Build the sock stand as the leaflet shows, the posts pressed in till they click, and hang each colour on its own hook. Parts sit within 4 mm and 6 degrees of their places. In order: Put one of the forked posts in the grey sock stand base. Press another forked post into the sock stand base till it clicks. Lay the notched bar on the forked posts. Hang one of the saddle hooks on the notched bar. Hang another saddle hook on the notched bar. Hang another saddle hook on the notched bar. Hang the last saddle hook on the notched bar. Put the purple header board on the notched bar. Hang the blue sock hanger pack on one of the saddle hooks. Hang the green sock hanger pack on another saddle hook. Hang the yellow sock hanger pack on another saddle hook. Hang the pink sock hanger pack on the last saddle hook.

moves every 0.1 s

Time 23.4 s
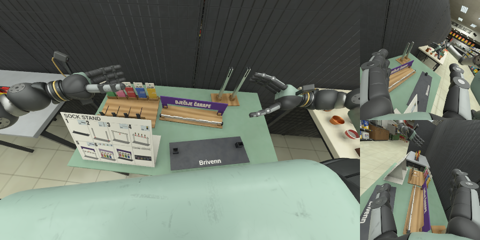C559 R570588329402508516511457589126t500425645i523574647m500574647r477574647e635585239 L449567330592506538538463415126t500576645i523426647m500426647r477426647e370502258 E494559

R500499499 L500499499
R500497499 L499498499
R499493499e500493501 L499493499e500494501
R499486498e500486500 L499486498e500487501
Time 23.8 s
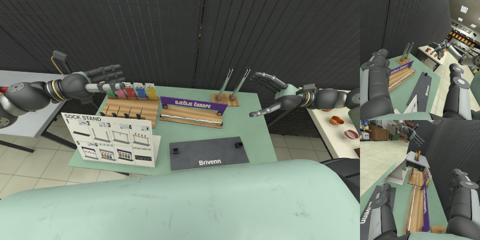C559 R570588329402508516511457589126t500425645i523574647m500574647r477574647e635586239 L449567330592506538538463415126t500576645i523426647m500426647r477426647e370503257 E494559

R499480498e500481501 L500481498e500482501
R500476498e500480501 L500476498e500479499
R500474499e500479501 L500474499e500478498
R500476499e500479501 L499476499e500478499
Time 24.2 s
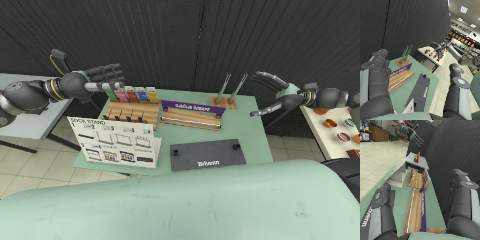C559 R570587329402508516511457589126t500425645i523574647m500574647r477574647e635587239 L449566330592507538538463415126t500576645i523426647m500426647r477426647e370502257 E494559

R499477499e500478501 L499477499e500479501
R499479499e500478501 L499479499e500480502
R500478499e500478501 L500478498e500479501
R500477499e500478501 L500478498e500479501
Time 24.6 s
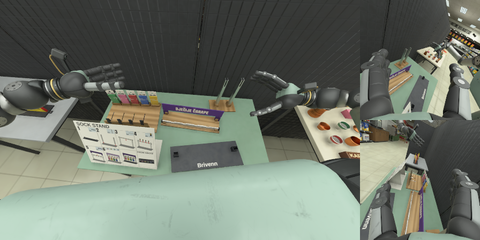C559 R570587329402508516511457589126t500425645i523574647m500574647r477574647e635587239 L449566330592507538538463415126t500576645i523426647m500426647r477426647e370502256 E494559

R500479498e500478500 L500479498e500480501
R499479498e500479500 L499479499e500481501
R499479499e500479501 L499479499e500481501
R500479499e500479501 L499479499e500480501
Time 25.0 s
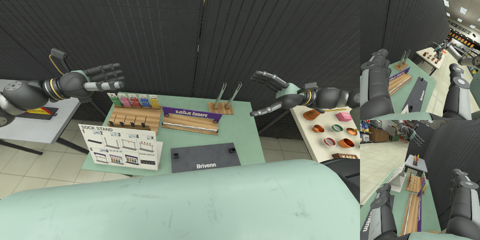C559 R570587329402508516511457589126t500425645i523574647m500574647r477574647e635586239 L449566330592507538538463415126t500576645i523426647m500426647r477426647e370502257 E494559

R500479499e500479501 L500479499e500481501
R500481498e500479501 L500481498e499482502
R499486498e500479500 L500486498e498485505
R499492499e500487500 L499493498e499492505
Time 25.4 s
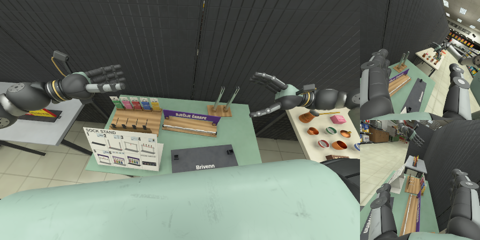C559 R570588329402508516511457589126t500425645i523574647m500574647r477574647e635586239 L449567330592507538538463415126t500576645i523426647m500426647r477426647e370503257 E494559

L499498499
R500499499
hold
hold
R501499498500501500500
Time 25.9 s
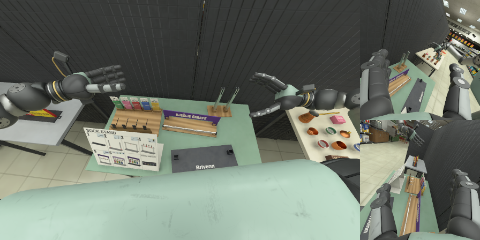C559 R570588329402508516511457589126t500425645i523574647m500574647r477574647e635585239 L449567330592507538538463415126t500576645i523426647m500426647r477426647e370502258 E494559

R512501496498506501500t500503500i500496500m500496500r500496500
R523505495496512502500t500507500i500493500m500493500r500493500
R526516497495516502500t500510500i500490500m500490500r500490500
R523526500495517502500t500511500i500490500m500490500r500490500
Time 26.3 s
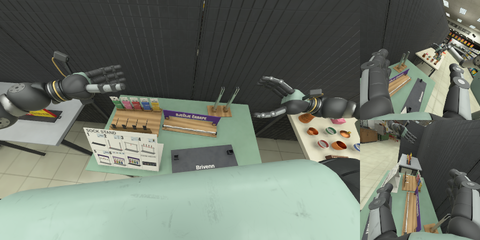C559 R578592328405507531526462589118t500431646i523567647m500567647r477567647e631591230 L449567330592507538538463415126t500576645i523426647m500426647r477426647e370502258 E494559

R520533503494518502500t500509500i500490500m500490500r500490500
R516535506494518502500t500507499i500489499m500489499r500489499
R512536508495518502500t500506499i500489499m500489499r500489499
R511536509494518502500t500506500i500489500m500489500r500489500
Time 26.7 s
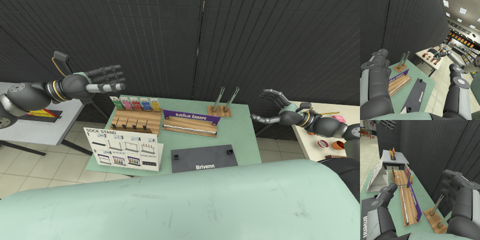C559 R586607332417507555551470581095t500440645i523553646m500553646r477553646e621602220 L449567330592507538538463415126t500576645i523426647m500426647r477426647e370502258 E494559

R510534510494518502500t500507500i500490500m500490500r500490500
R509534511494519502500t500508499i500489500m500489500r500489500
R507533513495518502500t500509500i500488500m500488500r500488500
R507533515495518502500t500510500i500488500m500488500r500488500
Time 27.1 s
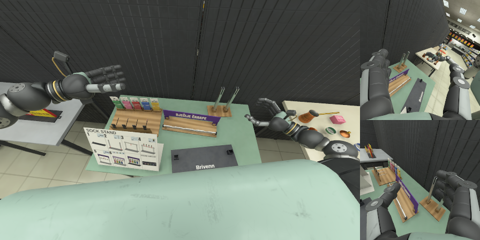C559 R591623338434510574572479567075t500448645i523541646m500541646r477541646e610611214 L449567330592507539538463415126t500576645i523426647m500426647r477426647e370502258 E494559

R506534518494518502500t500510500i500488500m500488500r500488500
R505533520494519502500t500510500i500495500m500495500r500495500
R505532522494519502500t500510500i500495500m500495500r500495500
R504531524494518502500t500510500i500496500m500496500r500496500
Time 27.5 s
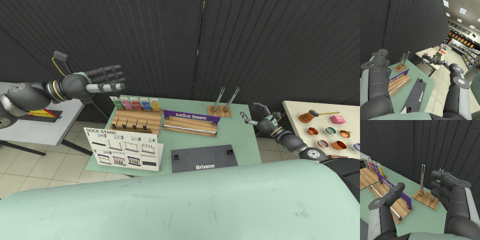C559 R594637347456515588588487546056t500458645i523532647m500532647r477532647e597620214 L449567330592507539538463415126t500576645i523426647m500426647r477426647e370502258 E494559

R503530527494518502500t500511500
R503529530494519502500t500504500
R503529534494519502500t500515496i500491498m500491498r500491498
R501527537494518501500t500502500i500499500m500499500r500499500e471517528
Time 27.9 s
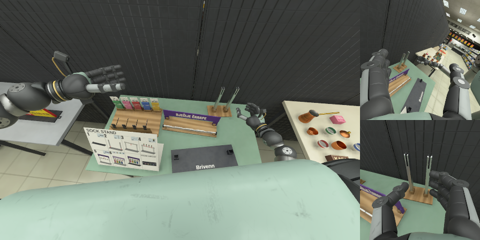C559 R596651361481522596598494521042t500467645i523527646m500527646r477527646e583629222 L449567330592507539538463415126t500576645i523426647m500426647r477426647e370502258 E494559

R500524540494518501500t500502500
R501521541495517502500t500499501i500504501m500504501r500504501
R500516537496513502500
R500511529497509501500
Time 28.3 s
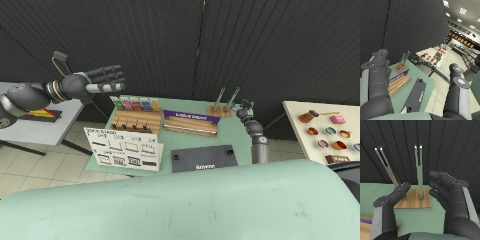C559 R597661379502529596600498498040t500470645i523527646m500527646r477527646e572635237 L449567330592507539538463415126t500576645i523426647m500426647r477426647e370502258 E494559

R501505515498506500500
R501501505
R501499500
hold
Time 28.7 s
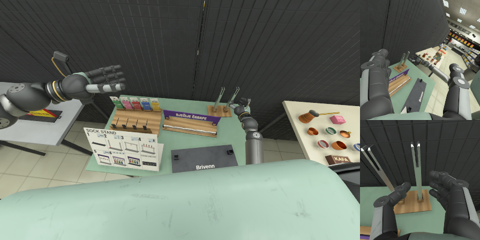C559 R597662383507531595600498493040t500470645i523528647m500528647r477528647e569635242 L449567329592506539538463415126t500576645i523426647m500426647r477426647e370502257 E494559

hold
hold
hold
hold
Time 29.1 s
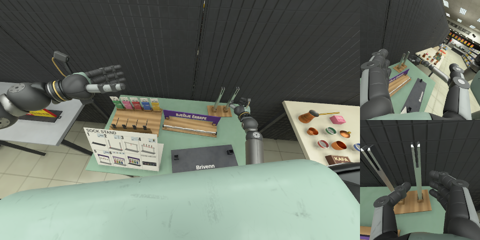C559 R597662383507531595600498493040t500471645i523528647m500528647r477528647e569635242 L449567330592506538538463415126t500576645i523426647m500426647r477426647e370502258 E494559

R501498498
hold
hold
hold
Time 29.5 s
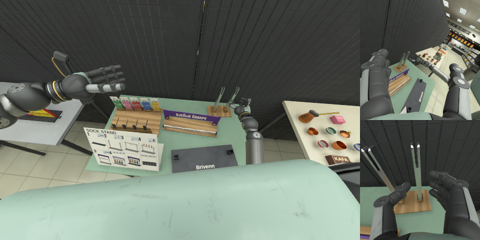C559 R597662383507531595600498493040t500471645i523528647m500528647r477528647e569635242 L449567330592506538538463415126t500576645i523426647m500426647r477426647e370502258 E494559

R500503510501500500500
R499506520502500501500
R499506525
R500507525
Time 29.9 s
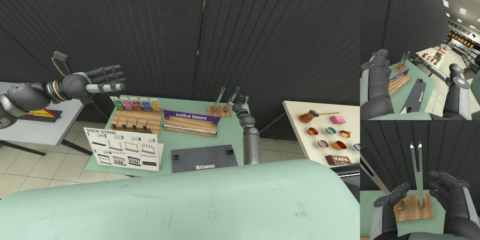C559 R597665392507529595600499493040t500471645i523528647m500528647r477528647e570635249 L449567330592506539538463415126t500576645i523426647m500426647r477426647e370502258 E494559

R500506522
R500505518
R501502511
R501500504
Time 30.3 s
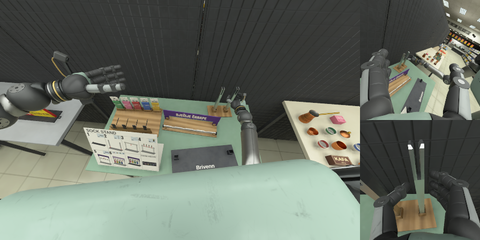C559 R597667399507529595600499493040t500471645i523528647m500528647r477528647e570634258 L449567329592506539538463415126t500576645i523426647m500426647r477426647e370502257 E494559

hold
hold
Rt500501500i500498500m500498500r500498500
Rt500504500i500495500m500495500r500495500
hold
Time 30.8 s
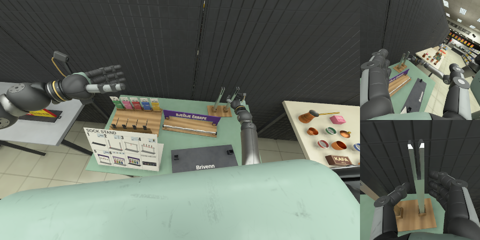C559 R597667399507529595600499493035t500472645i523525647m500525647r477525647e570634258 L449567329592506538538463415126t500576645i523426647m500426647r477426647e370502257 E494559

Rt500504500i500495500m500495500r500495500
Rt500504500i500495500m500495500r500495500
Rt500504500i500495500m500495500r500495500
Rt500504500i500495500m500495500r500495500
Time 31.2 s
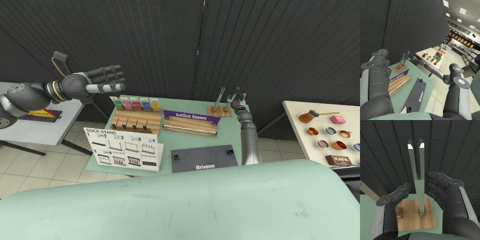C559 R597667399507529595600499493026t500476645i523520647m500520647r477520647e570634258 L449567329592506538538463415126t500576645i523426647m500426647r477426647e370502257 E494559

Rt500504500i500495500m500495500r500495500
Rt500504500i500495500m500495500r500495500
Rt500504500i500495500m500495500r500495500
Rt500504500i500495500m500495500r500495500
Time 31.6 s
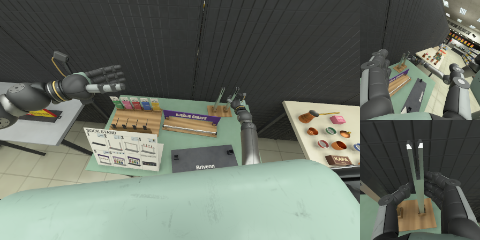C559 R597667399507529595600499493016t500480645i523514647m500514647r477514647e570634258 L449567329592506539538463415126t500576645i523426647m500426647r477426647e370502257 E494559

Rt500504500i500495500m500495500r500495500
Rt500500501i500499500m500499500r500499500
Rt500513495i500494497m500494497r500494497
Rt500527486i500487494m500487494r500487494
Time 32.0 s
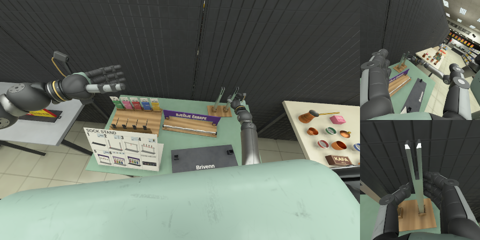C559 R597667399507529595600499493014t500481645i523512646m500512646r477512646e570634258 L449567329592506539538463415126t500576645i523426647m500426647r477426647e370502257 E494559

Rt500536478i500482491m500482491r500482491
R500498499
R500489499t500533480i500481491m500481491r500481491
R500478499
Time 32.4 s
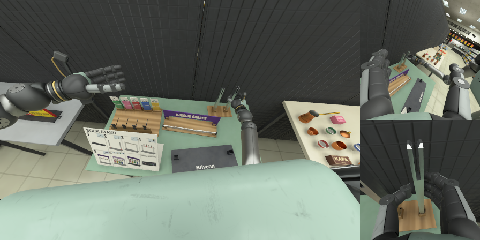C559 R596664399507529595600499493011t500483644i523512646m500512646r477512646e570634257 L449567329592507538538463415126t500576645i523426647m500426647r477426647e370502257 E494559

R499466498500497500500
R497459495500495500500
R490457487500491500500e516498489
R480460479500488500500e518498483
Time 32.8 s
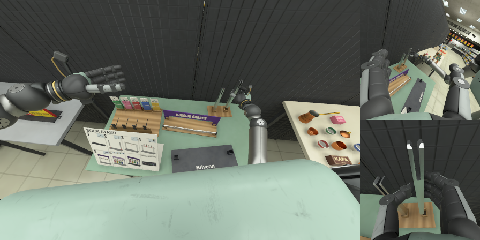C559 R593647395497530595600498503011t500483644i523512646m500512646r477512646e574634254 L449567329592506538538463415126t500576645i523426647m500426647r477426647e370502257 E494559

R474465472500486500500
R469472467501485501500
R466478465501484501500
R464482464500484500500
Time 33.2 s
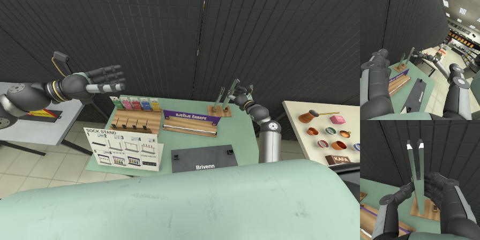C559 R579636381477529593597498525011t500483644i523512646m500512646r477512646e579633244 L449567330592506538538463415126t500576645i523426647m500426647r477426647e370502258 E494559

R465485464500485500500
R464488463500484500500
R463490463500483500500
R464492463500484501500
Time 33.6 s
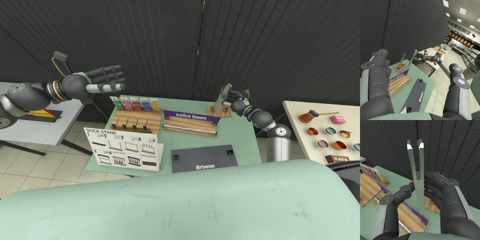C559 R562631366456530585589498546011t500483644i523512646m500512646r477512646e584631235 L449567330592506538538463415126t500576645i523426647m500426647r477426647e370502258 E494559

R464494463500484501500
R463495463500483500500
R463496463500483500500
R463498463500483501500
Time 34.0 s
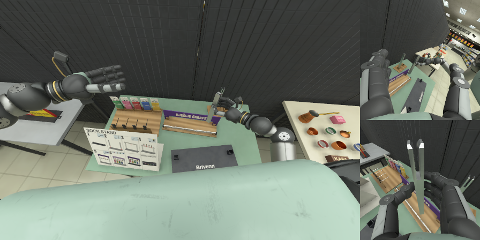C559 R545629350437530572575498566011t500483644i523512646m500512646r477512646e588629228 L449567330592506538538463415126t500576645i523426647m500426647r477426647e370502258 E494559

R464499463500484501500
R464500463500484500500
R463503463500484500500
R463504464500484500500
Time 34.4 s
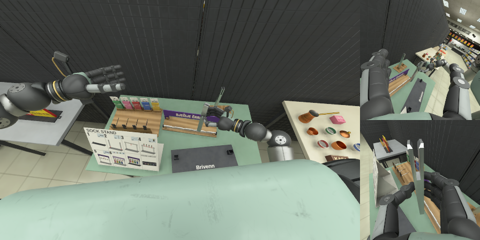C559 R529630334422530555557498582011t500483644i523512646m500512646r477512646e590627224 L449567330592506538538463415126t500576645i523426647m500426647r477426647e370502258 E494559

R464506463500484500500
R464508463500484500500
R464510464500484500500
R464512465500485500500
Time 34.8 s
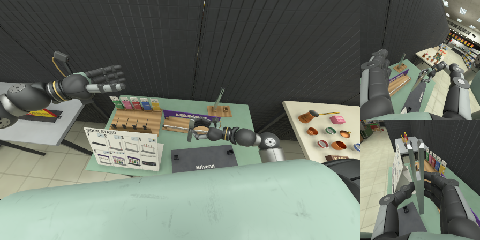C559 R512634318412530535536497593011t500483644i523512646m500512646r477512646e590627222 L449567330592506539538463415126t500576645i523426647m500426647r477426647e370502258 E494559

R465517466500485500500e502500503
R467521466500485500500e507499506
R471526470500486500500e504501509
R476531475500487500500e497504511
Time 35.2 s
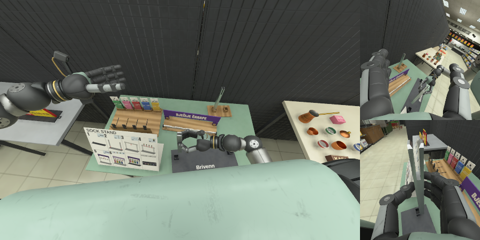C559 R498644304406530516516497599011t500483644i523512646m500512646r477512646e591627224 L449567330592506539538463415126t500576645i523426647m500426647r477426647e370502258 E494559

R485531483500489500500
R493526491500492499500
R498515496500496499500
R500506498t500532482r500480491
